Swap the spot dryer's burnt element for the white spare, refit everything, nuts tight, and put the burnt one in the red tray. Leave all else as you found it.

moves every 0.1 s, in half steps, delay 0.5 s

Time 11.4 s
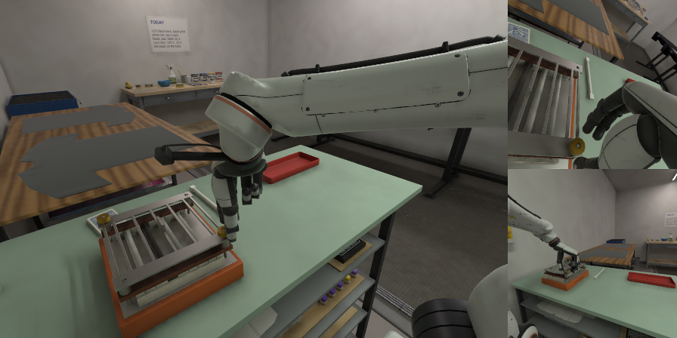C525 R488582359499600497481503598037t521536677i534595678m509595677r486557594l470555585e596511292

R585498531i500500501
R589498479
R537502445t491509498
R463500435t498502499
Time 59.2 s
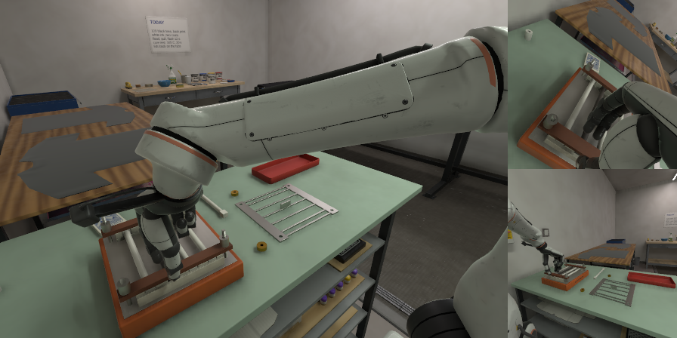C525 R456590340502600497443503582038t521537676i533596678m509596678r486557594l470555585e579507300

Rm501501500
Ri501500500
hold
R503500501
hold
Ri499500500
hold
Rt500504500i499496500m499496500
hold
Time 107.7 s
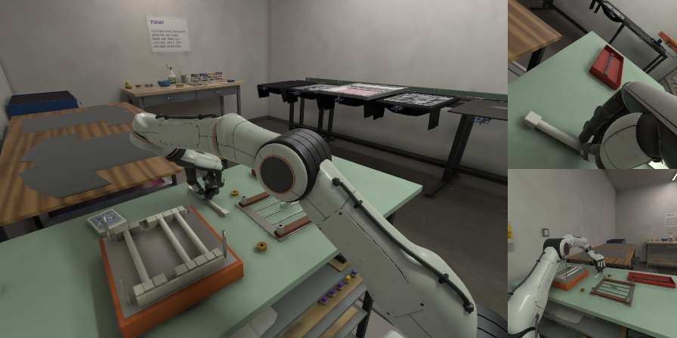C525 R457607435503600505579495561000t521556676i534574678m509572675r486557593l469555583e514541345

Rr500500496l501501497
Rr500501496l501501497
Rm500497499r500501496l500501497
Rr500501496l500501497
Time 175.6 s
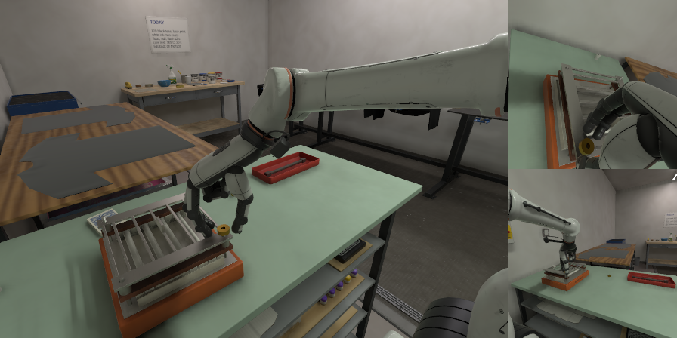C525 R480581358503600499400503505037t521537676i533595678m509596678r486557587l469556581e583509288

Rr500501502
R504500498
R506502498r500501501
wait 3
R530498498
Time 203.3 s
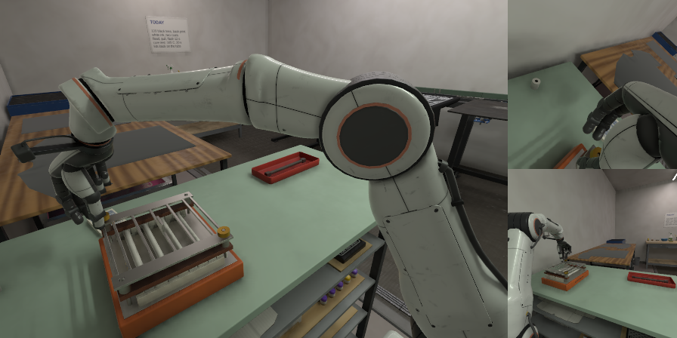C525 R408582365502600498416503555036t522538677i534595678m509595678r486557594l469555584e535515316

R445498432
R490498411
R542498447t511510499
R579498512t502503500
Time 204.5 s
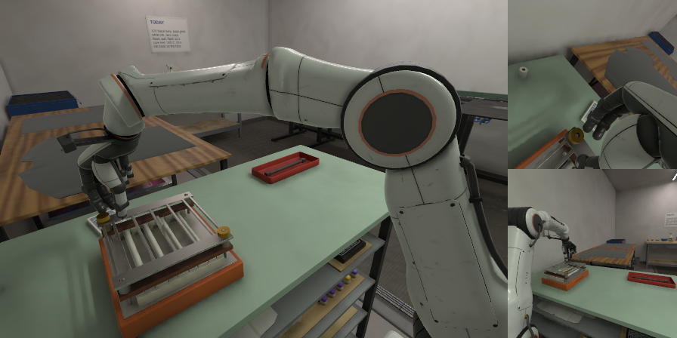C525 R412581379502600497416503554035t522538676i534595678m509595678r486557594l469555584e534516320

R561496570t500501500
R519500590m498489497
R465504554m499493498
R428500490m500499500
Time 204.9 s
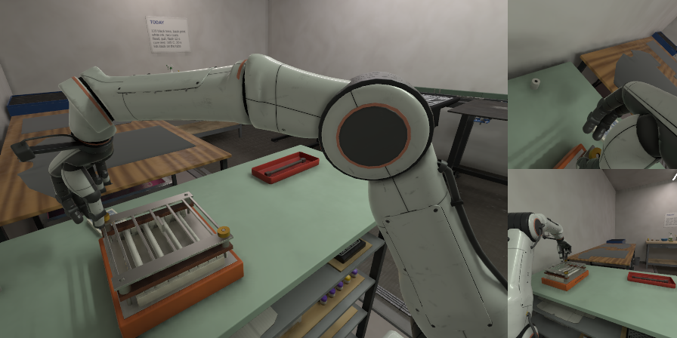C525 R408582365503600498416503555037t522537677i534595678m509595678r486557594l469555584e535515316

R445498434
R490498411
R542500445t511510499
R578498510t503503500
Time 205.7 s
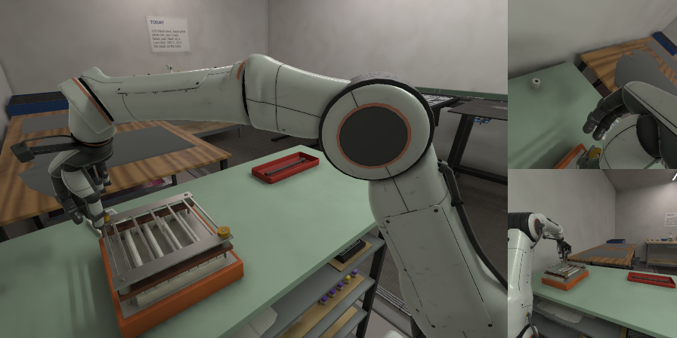C525 R408582365503600498416503555036t522538677i534595678m509595678r486557594l469555584e535515316

R445498434
R490498411t505504500
R542498445t511510500m500501500
R579498512t502503500
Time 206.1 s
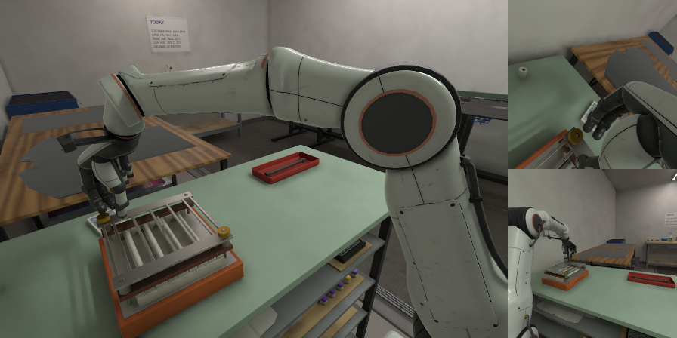C525 R412581379502600497416503554036t522538676i534595678m509595678r486557594l469555584e534516320

R562494569
R519500590t499499500m499489497
R466504556m500493498
R428502494m500499500
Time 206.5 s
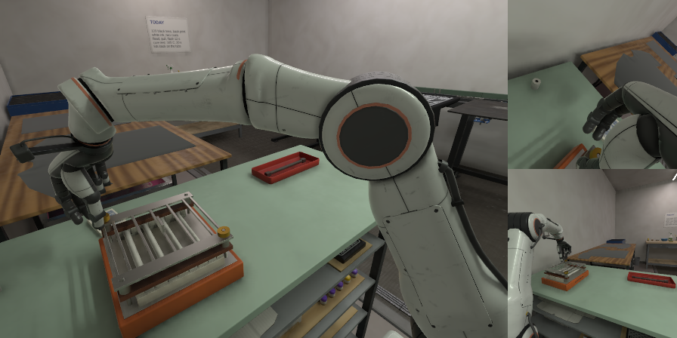C525 R408582365503600498416503555036t522537677i534595678m509595678r486557594l469555584e535515316

R445498434
R490496411
R542500445t511509500
R579498512t502503500
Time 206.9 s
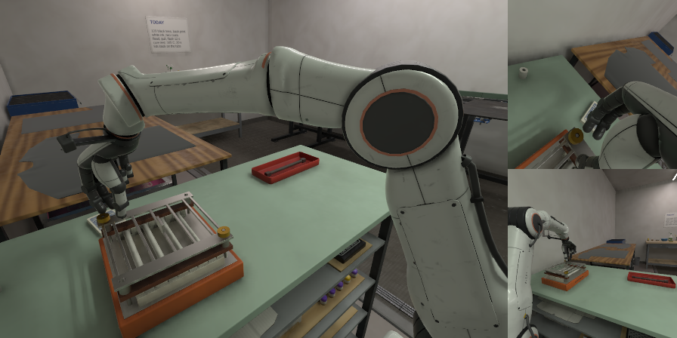C525 R414581378502600498416503555036t522538677i534596678m509595678r486557594l469555584e537514318

R562494569t500501500
R519500590m499489497
R466506556t499499500m499494498
R426502491m500499500
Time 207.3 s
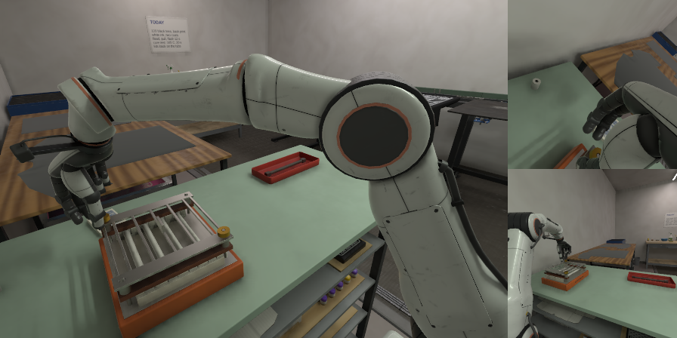C525 R408582365503600498416503555036t522537677i534595678m509595678r486557594l469555584e535515316

R445496434
R491496413
R543498449t511509499
R579498512t503503500
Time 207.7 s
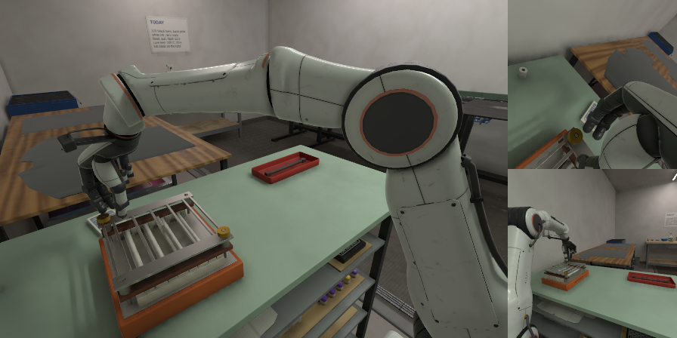C525 R411581379502600497416503554035t522538677i534595678m509595678r486557594l469555584e534516320

R560494568t500501500
R519500590m498489497
R466508556m499494498
R427504492m500499500
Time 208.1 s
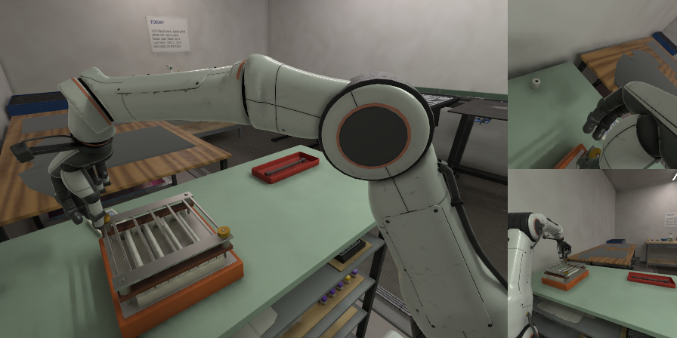C525 R408582365503600498416503555037t521537677i534595678m509595678r486557594l469555584e535515316

R444496435m500501500
R490496411
R543500442t514506500
R580498509t504502500
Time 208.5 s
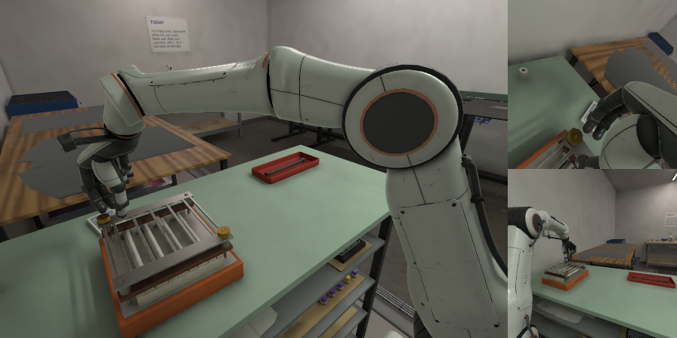C525 R412581379502600497416503554035t521538677i534595678m509594678r486557594l469555584e534516320

R561494570t500501500
R522500597t499500500m498488497
R466508558m499492498
R429506498m500498500
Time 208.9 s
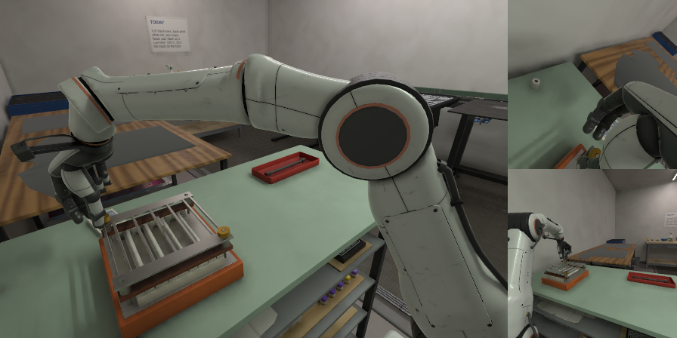C525 R408582365503600498416503555036t522538677i534595678m509595678r486557594l469555584e535515316

R463500466m500501500
R519502463
R527502473t509506500m500501500
hold
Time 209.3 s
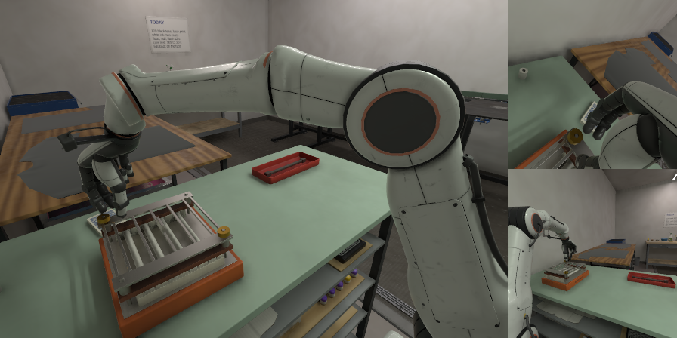C525 R412581379501600497416503554035t522538677i534594678m509594677r486557594l469555584e534516320

Rt500501500
Rt499499500
hold
hold
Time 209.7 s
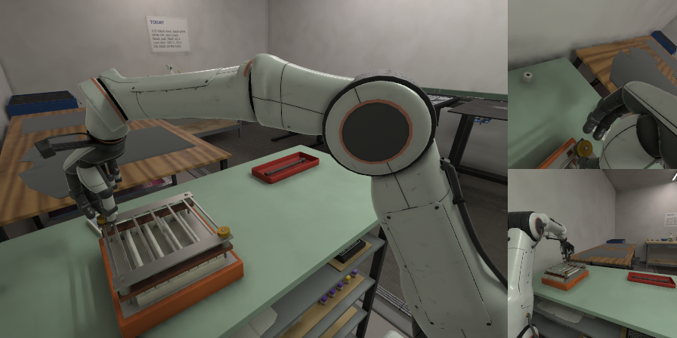C525 R410582372502600498416503555036t521537677i534595678m509595677r486557594l469555584e534516318

R526494484
R545490478
R534490522
R505496567m500494499
R462500549i498489498
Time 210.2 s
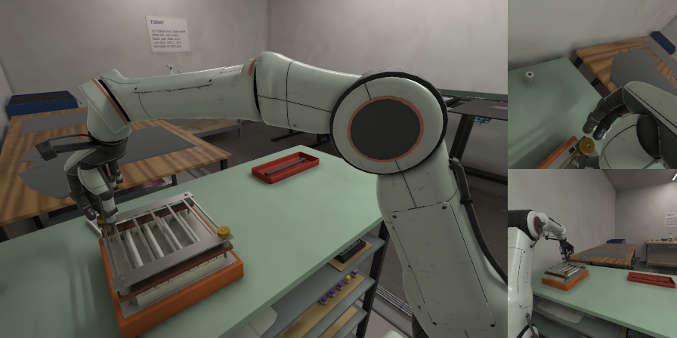C525 R410582372502600498416503555036t522538677i534595678m509595677r486557594l469555584e534516318

R426500491i499497500
R442500431i500500501m500501500
R489498409i500502500m500501500
R543504444t510505500i500501500
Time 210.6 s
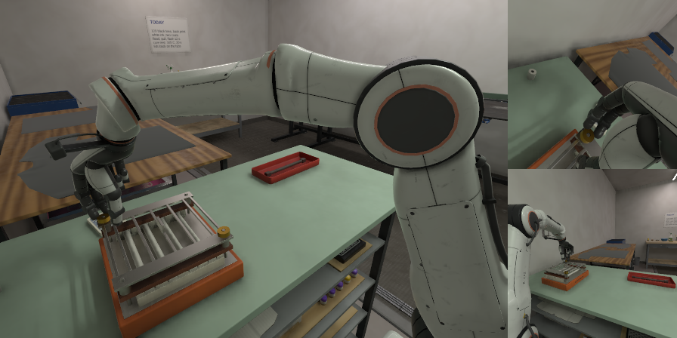C525 R415581374501600498416502555039t521538677i535600679m509596678r486557594l469555584e537514318

R580500509t502502500
R562496567t500501500
R519500590t499500500m499488497
R463510555
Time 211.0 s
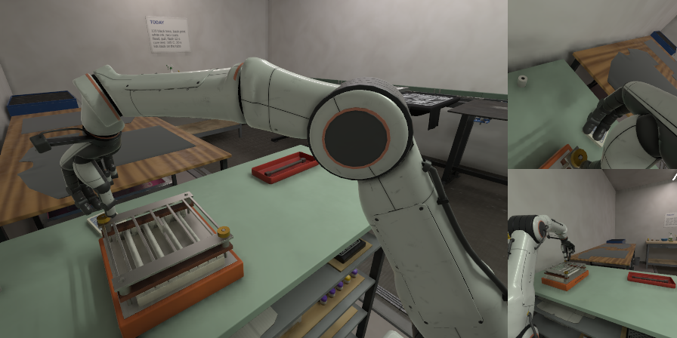C525 R405581370503600497416504554038t517536677i534594678m509595678r486557594l469555584e531517318

R424506491m500499500
R445498432
R492496410t506503500
R541500439t514506501
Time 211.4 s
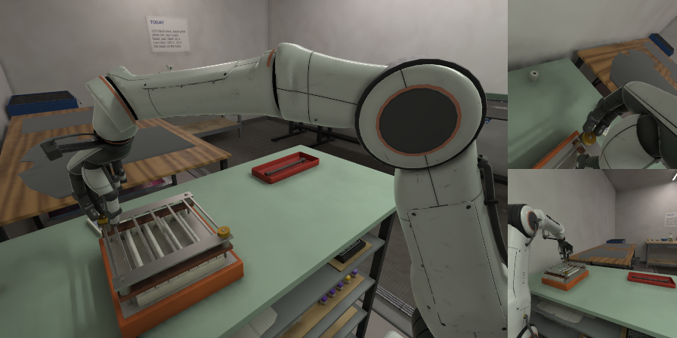C525 R415580374501600499416501554036t522538677i534595678m509597678r486557594l469555584e538514318

R577500508t504502500
R560494568t500501500
R523500588t499499500m498488497
R490510542m500493498
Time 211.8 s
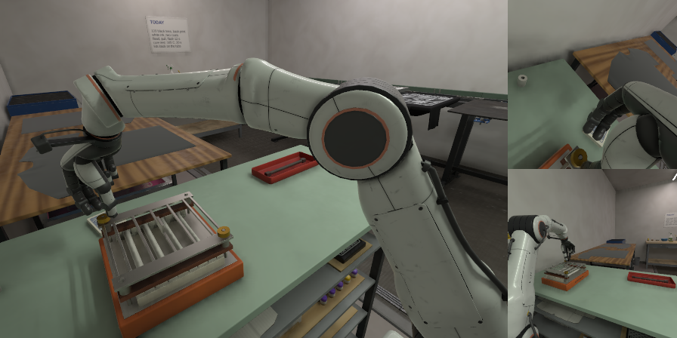C525 R405581371503600497416504554039t515534677i533595678m509595678r486557594l469555584e531517318

R467510473m500499500
R473498457
Rm500501500
hold
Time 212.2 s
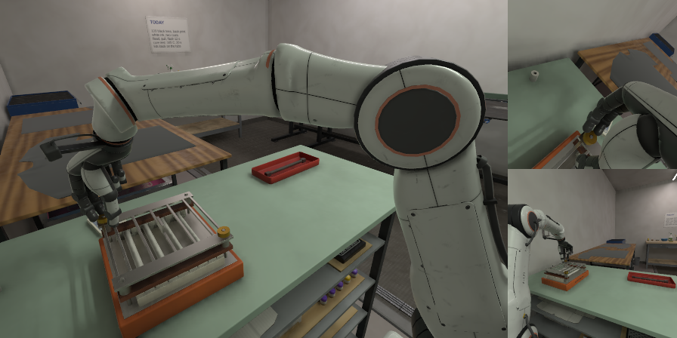C525 R415580374501600499416501554037t522538677i534597678m509597679r486557594l469555584e538514318

hold
R526494484
R545492478
R534490522
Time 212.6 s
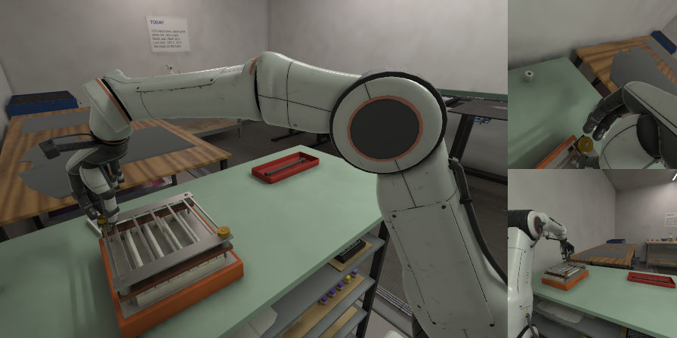C525 R410582372502600498416503555036t522538677i533595678m509594678r486557594l469555584e534516318

R505496567i499492499
R461500550i498488498
R426500491i500497499
R443500433
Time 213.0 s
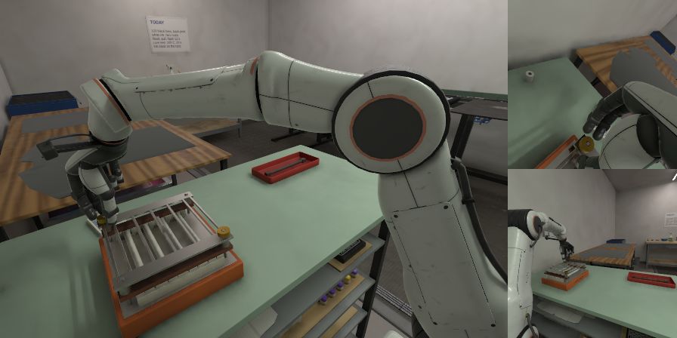C525 R413582370502600498416503555039t522538677i534599679m509598679r486557594l469555584e539513316

R490498411t505503500i500502500
R543502444t510506500
R578498510t502502499
R562496567
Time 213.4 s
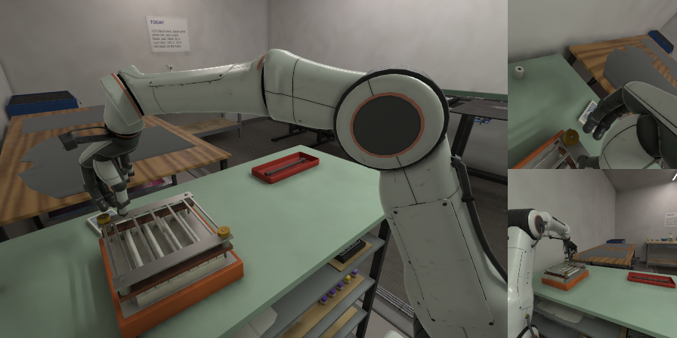C525 R412581379502600497416503555036t521537677i534595678m509595678r486557594l469555584e534516320

R522504591t499500500m498489498
R466506563m499493498
R428506499m500499500
R441498434
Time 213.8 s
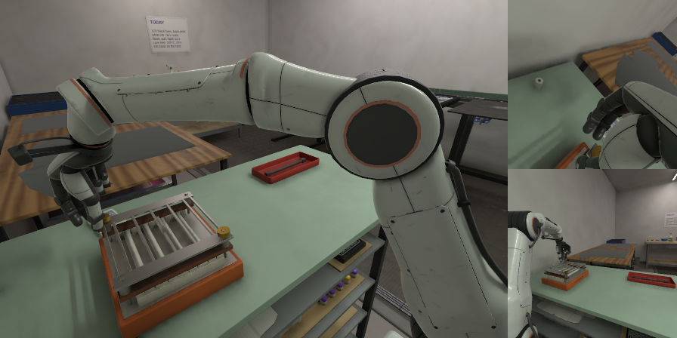C525 R410581366502600499416502555038t522538677i534595678m510600679r486557594l469555584e538513315

R490498411
R543504444t511505500m500501500
R579498512t503501500
R560494568t501500500
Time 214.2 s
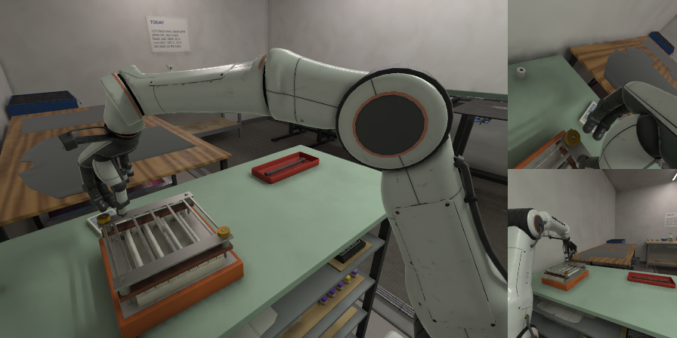C525 R409581378502600497416503554035t521538677i534595678m508594677r486557594l469555584e530518321

R520500592t499500500m499489497
R463508555m500495499
R424506491t499500500m500499500
R445498432
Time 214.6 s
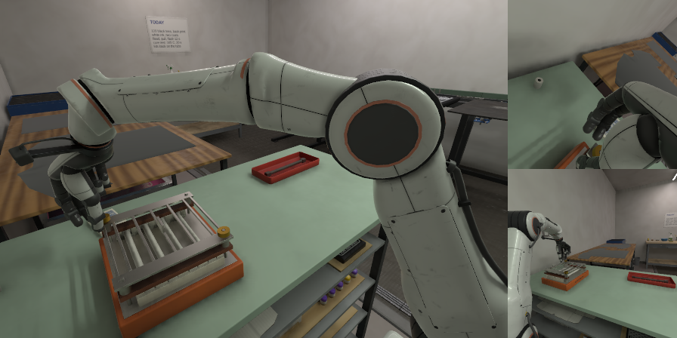C525 R410581366502600498416502554039t522538677i534595678m510600679r486557594l469555584e538513315

R487496414
R517504460t512507500
R538504532t503502500
R532500543t500501500
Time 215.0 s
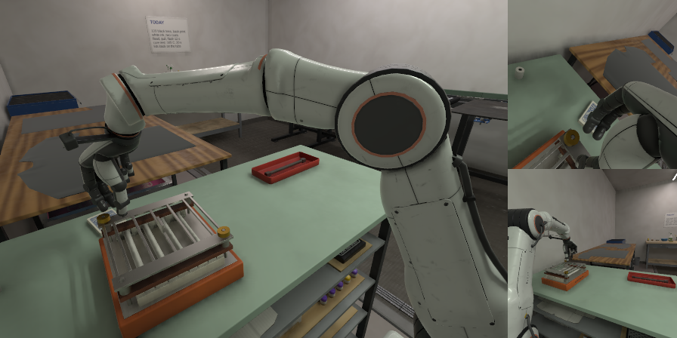C525 R412581379502600497416503554036t522538677i534595678m509595677r486557594l469555584e534516320

R513498516t499499500
hold
hold
R526494484
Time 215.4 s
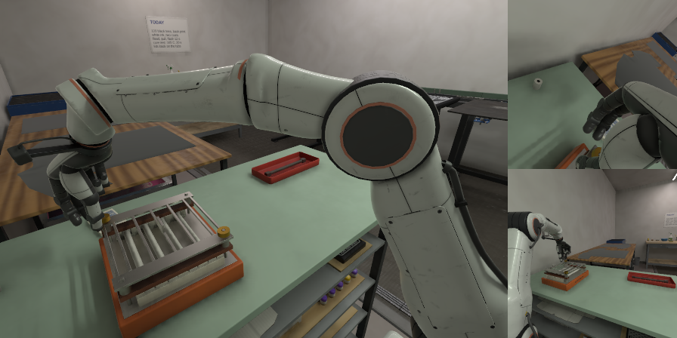C525 R408582368502600499416503555036t522538677i534595678m509595678r486557594l469555584e534516317

R545492478
R534490522
R505496567i499492499
R463500551i497489498m500497499
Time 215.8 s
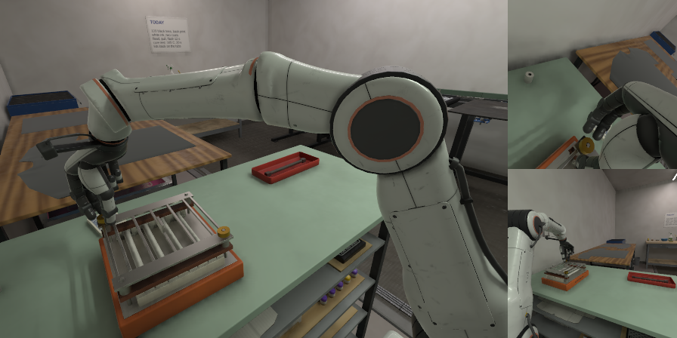C525 R410582372502600498416503555036t522538677i534595678m509595678r486557594l469555584e534516318

R427500492
R445498432i499500500
R490498411t504503500i501501500
R542504445t510506500m500501500
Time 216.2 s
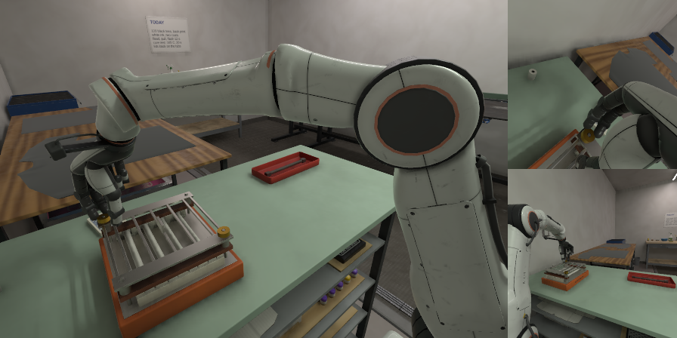C525 R415581374502600498416502555040t522537677i535601679m509596678r486557594l469555584e537514318

R578498510t502502500i501501500
R559494566
R518500588t499500500m499489498
R464510553
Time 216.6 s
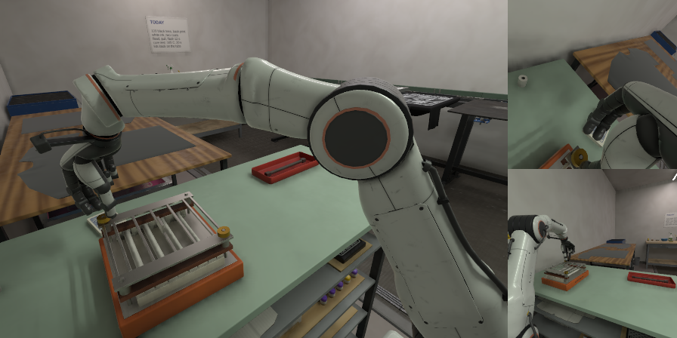C525 R405581370503600497416504554038t518535677i533594678m509595678r486557594l469555584e531517318

R424504491m500499500
R443496433
R490496411
R543502444t512507500
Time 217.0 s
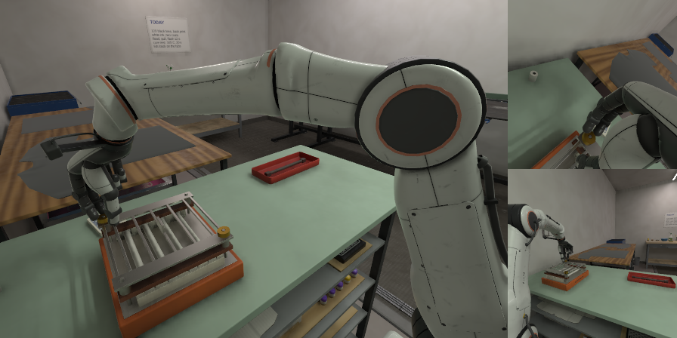C525 R414580371500600499416501554038t522538677i535596678m509599678r486557594l469555584e539513316

R576500504t503502500
R542498536t500500499
R491506541t499499500m498488497
R477508523t499499500m499488497
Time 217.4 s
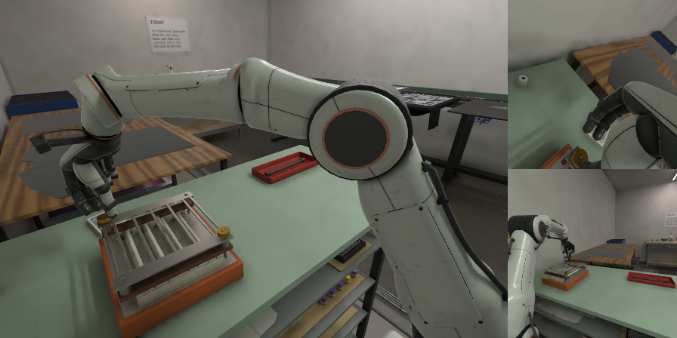C525 R405581373503600497416504554042t512532677i534595678m509595678r486557594l469555584e529518320

Rm500497499
Rm500501500
hold
R502498499t500502500i500498500m500498501
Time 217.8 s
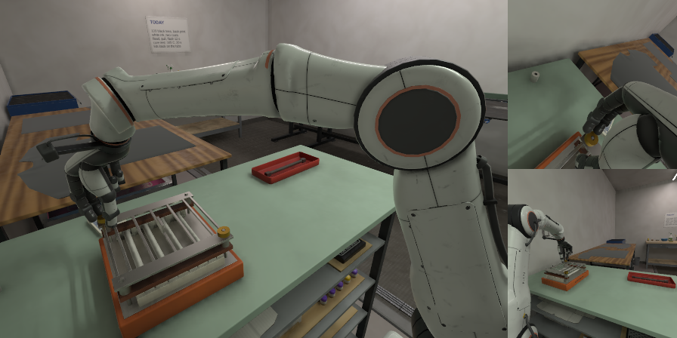C525 R413581369501600499416501554040t523538677i534595678m510604680r486557594l469555584e539513316

R502500499t500505500i500496500m500496500
hold
Rt499505500i500496500m500495500
R503498501t499504500i500496500m500496500
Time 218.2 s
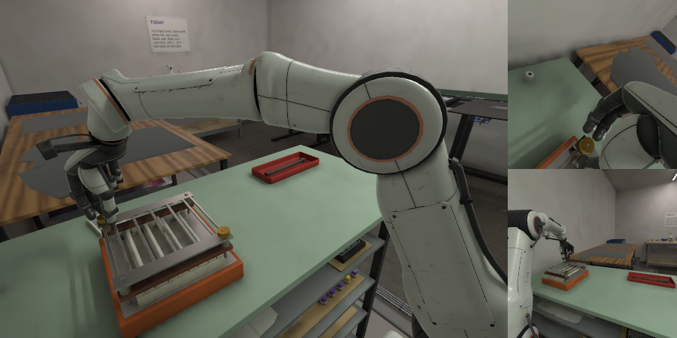C525 R410582372502600498416503555036t522537677i534595678m509594677r486557594l469555584e534516318

Rt500504500i500496500m500496500
Rt500504500i500496500m500495500
Rt500499500i500496500
Rt500499500i500496500m500495500
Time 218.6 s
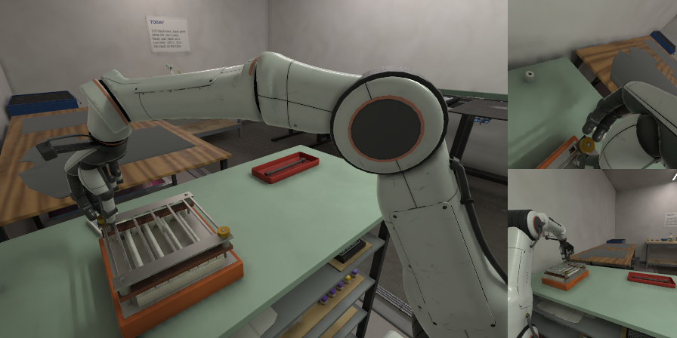C525 R410583372502600498416503555028t522542677i534592678m509591678r486557594l469555584e534516318

Ri500495500m500501500
Rt501510498i499497499m500496498r500500498l501500499
Rt502520494i498493497m499492496r500500496l501501496
Rt502523493i498491496m499490496r500500496
